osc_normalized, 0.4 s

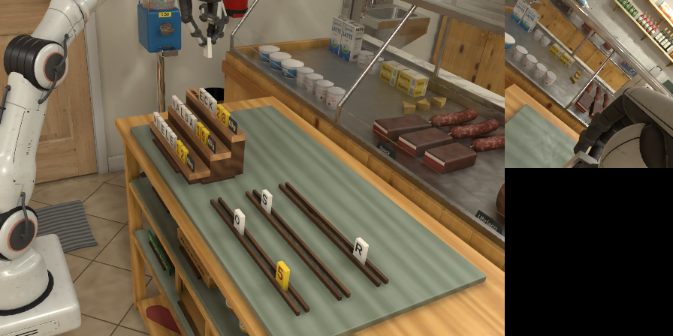R 664 325 336, 19 -10 -98, 98 1 19, 7, tips 21 51 176, 34 79 178, 9 81 177, -14 61 79, -31 60 72. Base. Camera 86 -1033 784, 42 75 -51, 89 -45 6

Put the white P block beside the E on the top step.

[-0.051, 0.232, -0.457, -0.017, 0.004, 0.007, 1.00, 0.000, 0.000, 0.000, 0.000, 0.000, 0.000, 0.000, 0.000, 0.000, 0.000, 0.000, 0.000, 0.000, 0.000, 0.000, 0.000, 0.000, 0.000]
